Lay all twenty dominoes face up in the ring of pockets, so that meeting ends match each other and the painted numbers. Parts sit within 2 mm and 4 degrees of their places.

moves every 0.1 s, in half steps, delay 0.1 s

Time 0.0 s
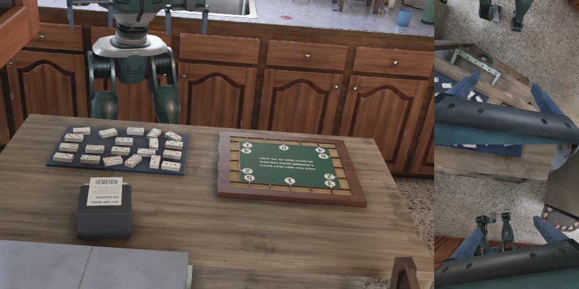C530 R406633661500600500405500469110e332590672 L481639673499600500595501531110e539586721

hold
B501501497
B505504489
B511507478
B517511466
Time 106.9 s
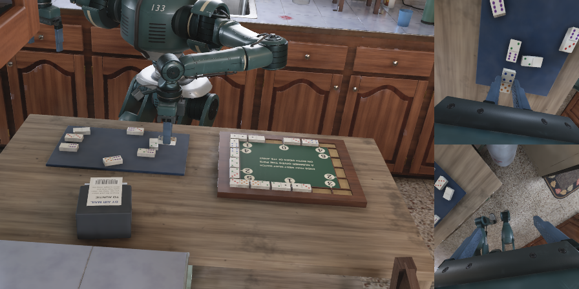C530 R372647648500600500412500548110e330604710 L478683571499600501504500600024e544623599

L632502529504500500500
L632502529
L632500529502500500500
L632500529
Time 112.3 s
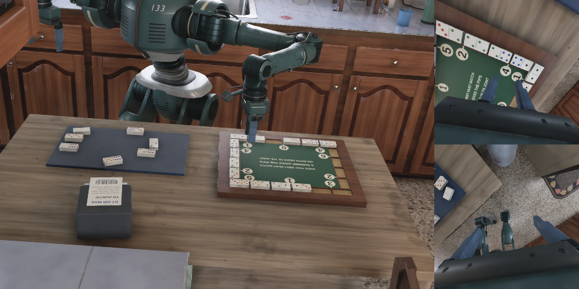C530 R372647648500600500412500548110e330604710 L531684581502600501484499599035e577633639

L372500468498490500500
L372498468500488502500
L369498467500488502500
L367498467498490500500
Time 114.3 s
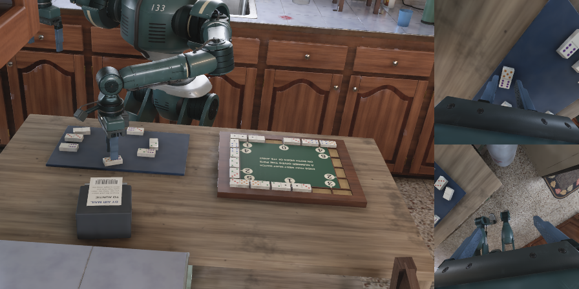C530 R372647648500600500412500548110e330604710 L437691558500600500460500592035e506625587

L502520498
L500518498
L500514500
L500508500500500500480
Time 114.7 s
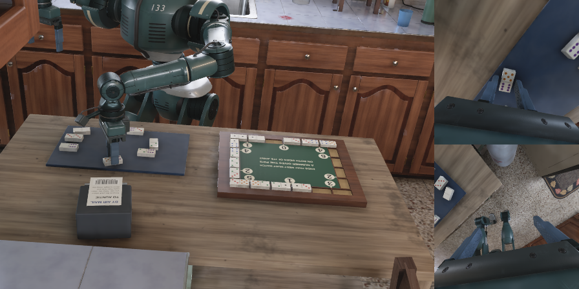C530 R372647648500600500412500548110e330604710 L438695558500600500461500592035e507627587

hold
hold
hold
hold
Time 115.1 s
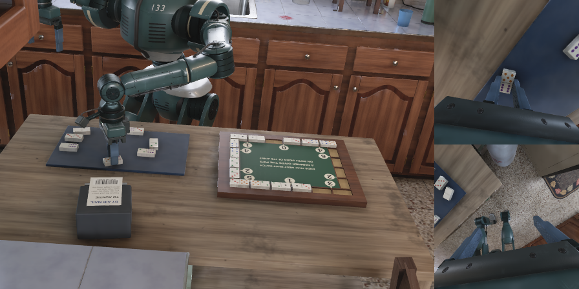C530 R372647648500600500412500548110e330604710 L438696558500600500461500592024e506627587

hold
L500496500
L502480502
L506462502500494500500
L524456504500482500500
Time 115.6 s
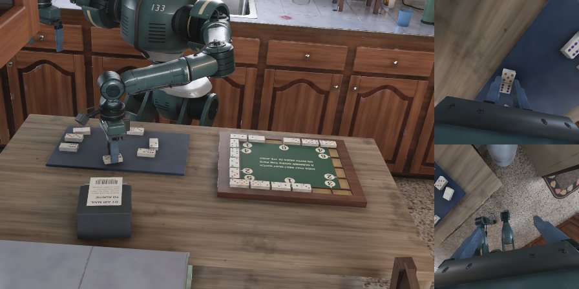C530 R372647648500600500412500548110e330604710 L438693558499600500460500592024e507627587

L547458507500466500500
L573468513502446498500e569474511
L595478518502428498500
L614488520500414500500
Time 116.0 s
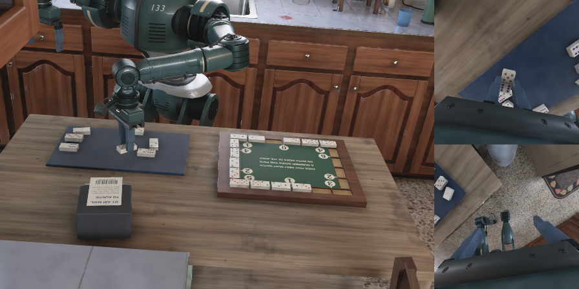C530 R372648648500600500412500548110e330604710 L453684561500600500428500569024e522621590

L620496520498410500500
L624498522500406498500
L622500522500406498500
L622502520500406498500
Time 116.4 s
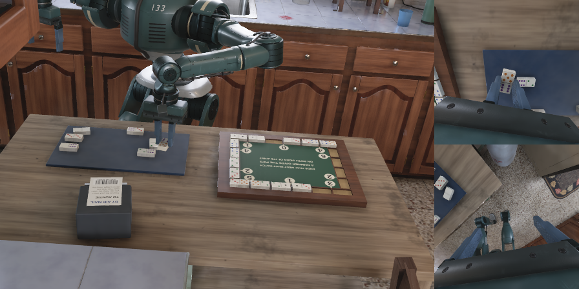C530 R372647648500600500412500548110e330604710 L476683565500600499401501516024e541622597

L622502520500406500500
L624500522498404500500
L622500522498406498500
L622500520500406498500
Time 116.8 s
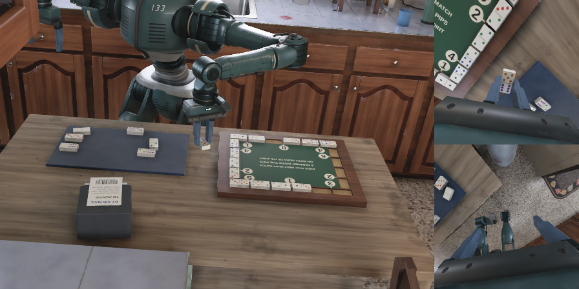C530 R372647648500600500412500548110e330604710 L503683569501600498415500448024e561626613

L622502520500406500500
L622502520498406500500
L624500522498404498500e540528590
L622500520498406498500e532528582
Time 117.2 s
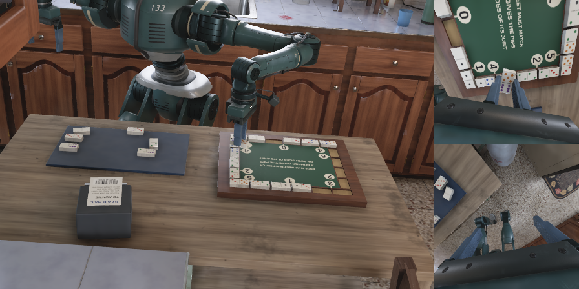C530 R372647648500600500412500548110e330604710 L530683574502600498469499405024e574631632

L619502518498406500500e523530577
L622502520498408500500
L622502520496408500500
L624502520496406500500e508514554
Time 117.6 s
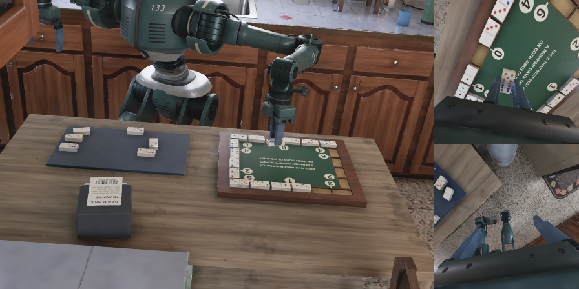C530 R372647648500600500412500548110e330604710 L560684579504600498546496411024e579637652

L621504518496406500500e505512542
L619508518498408500500e502510532
L615510518498412500500e500512524
L599512515496424500500e499510516
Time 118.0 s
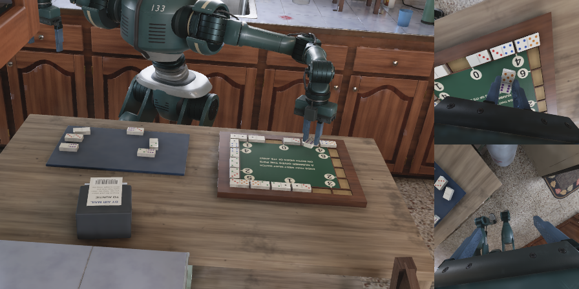C530 R372647648500600500412500548110e330604710 L583684583504600498589495454024e580640658

L581516513498438498500e500504506
L557516508498458498500e500502502
L532514504498474500500e500502500
L514508501e500502498
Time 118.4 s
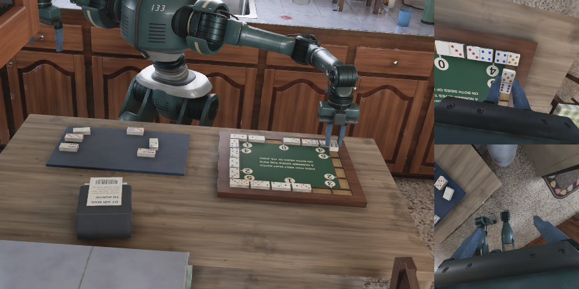C530 R372647648500600500412500548110e330604710 L599688586505600498600495494024e580641660

hold
L498500498
hold
hold
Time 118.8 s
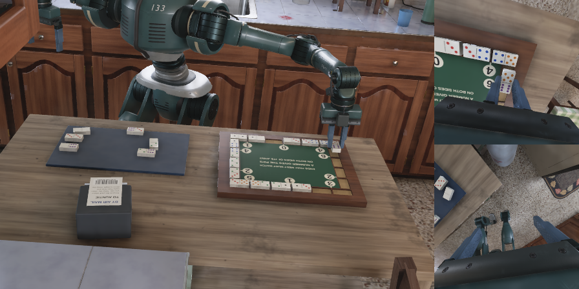C530 R372647648500600500412500548110e330604710 L599688586505600498600495497024e580641660

hold
L500508500500498500500
L500516502500496500500
L500518500
L498514500
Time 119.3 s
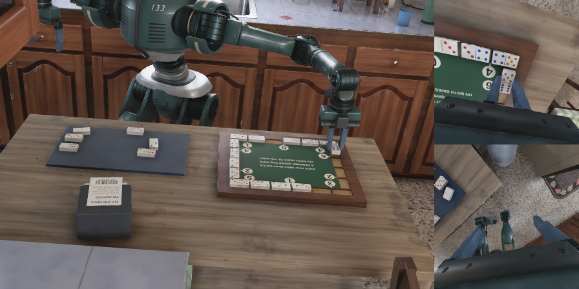C530 R372647648500600500412500548110e330604710 L600691586505600498600495498024e580641661

L498510500
L498506502
L498504502502500502500
L500506500504500506500
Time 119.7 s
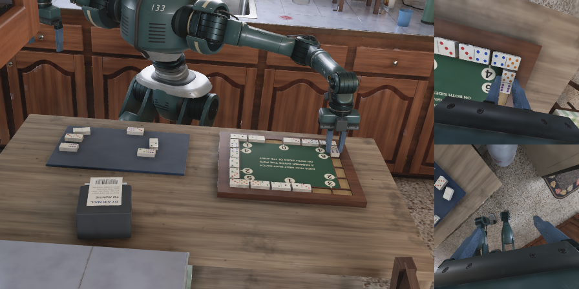C530 R372647648500600500412500548110e330604710 L599693586505600498600495498024e580642661

hold
hold
hold
L500504500500500500511
hold
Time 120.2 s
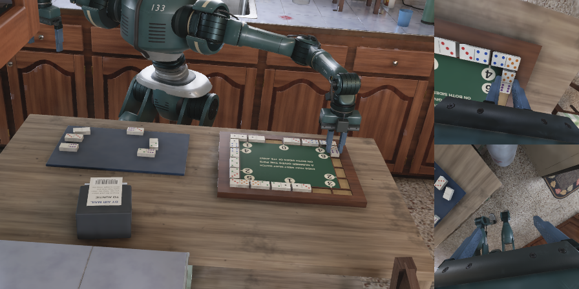C530 R372647648500600500412500548110e330604710 L599693586503600500600497498024e580641659

hold
hold
L498490500
L498476500498502500500
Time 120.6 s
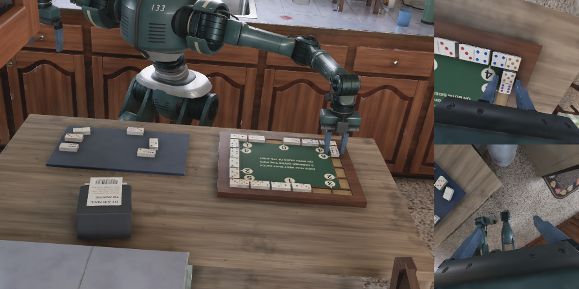C530 R372647648500600500412500548110e330604710 L599693586503600500600497498035e580641659

L484466499500512500500
L464466498502526500500
L434470496502546500500e500500500
L405478494500564500500e500502500
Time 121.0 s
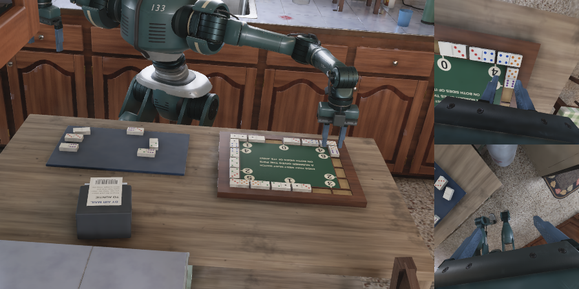C530 R372647648500600500412500548110e330604710 L595687586503600500599497488035e580640660

L385486494500578500500e500500496
L371492493502590500500e499498484
L365496493502594500500e498492470
L363498493502596500500e497486460
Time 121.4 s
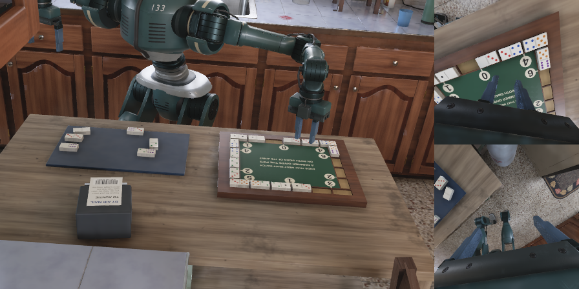C530 R372647648500600500412500548110e330604710 L572684584503600499578497437035e580640659

L361500493502596502500e492484442
L363500491502594502500e487482431
L365500491502594500500e483474421
L363500491502596500500e474470410
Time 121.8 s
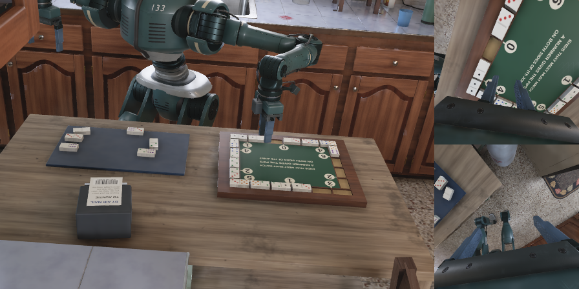C530 R372647648500600500412500548110e330604710 L542684582502600499517499401035e579637647

L363500491502594502500
L363498491502594502500
L363498491502594502500
L363500489500594502500
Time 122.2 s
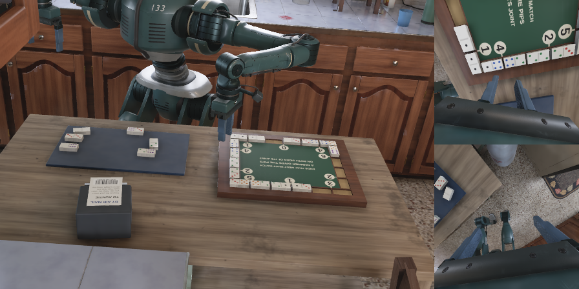C530 R372647648500600500412500548110e330604710 L512684580502600500448501414035e571630626

L365500489500594502500e413464404
L367498489500594500500
L365496487500594500500
L363500489502596502500
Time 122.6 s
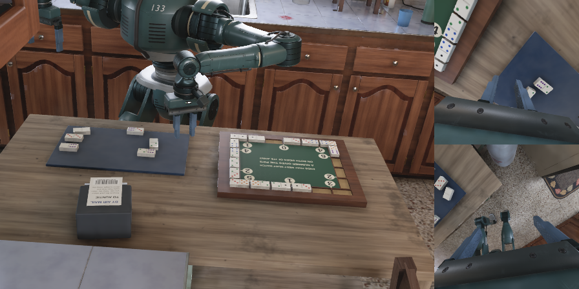C530 R372647648500600500412500548110e330604710 L482684578502600500405501469035e552622605

L365500489502594502500
L365498489500594502500
L365498489500592502500e375490466
L361502487500594502500
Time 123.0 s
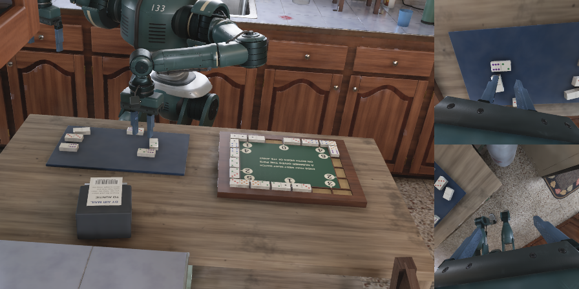C530 R372647648500600500412500548110e330604710 L452684576501600500408501539035e525620591

L363506485498594502500
L367510487500592502500
L379514488500584502500
L397520491498570502500
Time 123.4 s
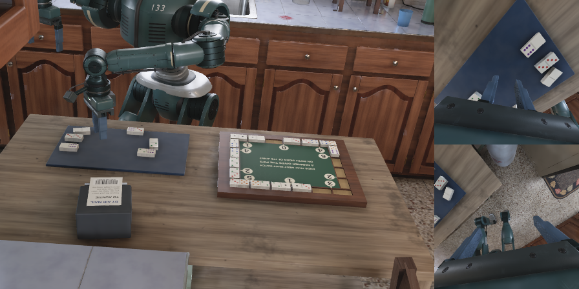C530 R372647648500600500412500548110e330604710 L419686574501600501463499593035e490622589

L423522491498554502500
L451520491498534502500
L475514492498518502500
L492508495
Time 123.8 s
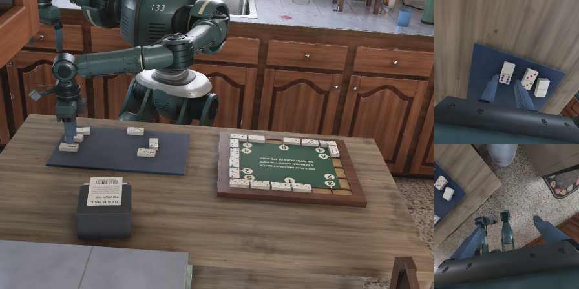C530 R372647648500600500412500548110e330604710 L405690574500600500496500600035e478626592

hold
hold
hold
hold
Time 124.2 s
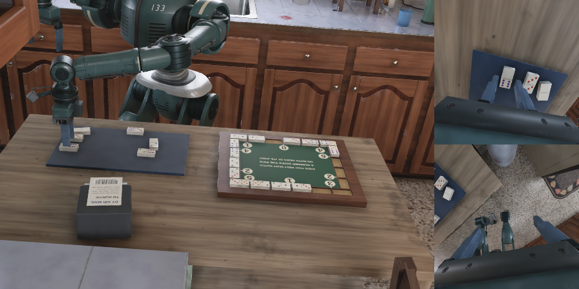C530 R372647648500600500412500548110e330604710 L404691573500600500499500600035e477626592

L500506500502500500500
L498514500502502498500
L498520500
L500518500
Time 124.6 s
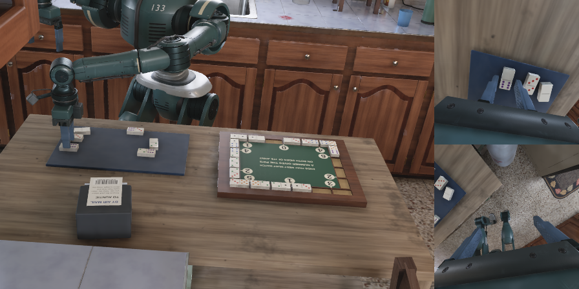C530 R372647648500600500412500548110e330604710 L404693573500600501500499600035e476627592

L500512500
L500508500500500500480
hold
hold
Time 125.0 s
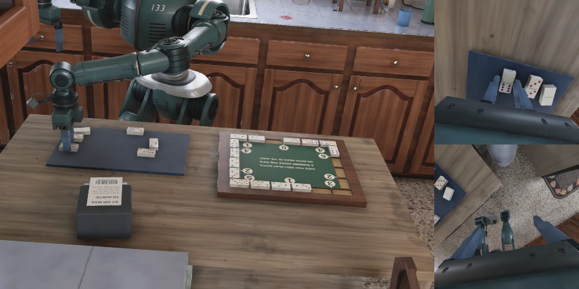C530 R372647648500600500412500548110e330604710 L404696573501600501500499600024e476629592

hold
L500496500
L502480500
L508462499500498500500
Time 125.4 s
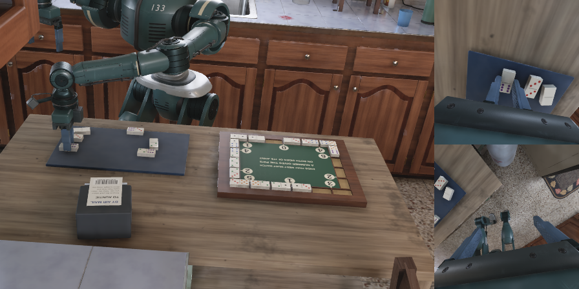C530 R372647648500600500412500548110e330604710 L404695573501600501500499600024e476629592

L528456500500494500500
L552460501500488500500
L582468499500480500500
L608478499500476500500
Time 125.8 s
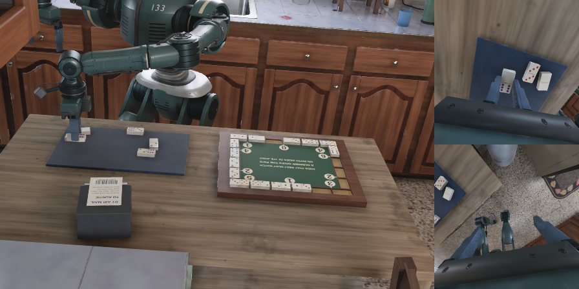C530 R372647648500600500412500548110e330604710 L412686573500600500494500600024e483624590

L626488500500472498500e626478490
L634496501500470498500
L638498501500468498500
L640502499502468498500
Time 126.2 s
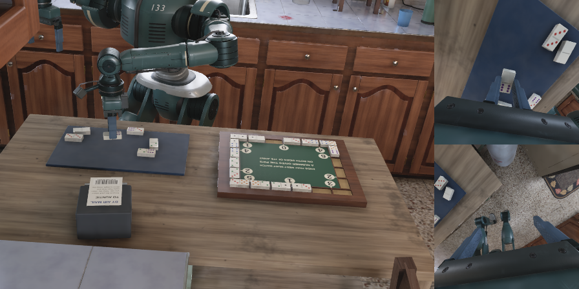C530 R372647648500600500412500548110e330604710 L439684573500600499473501596024e509620588

L638502499502468498500
L636502501500468498500
L636502501500468498500
L636502499500470498500
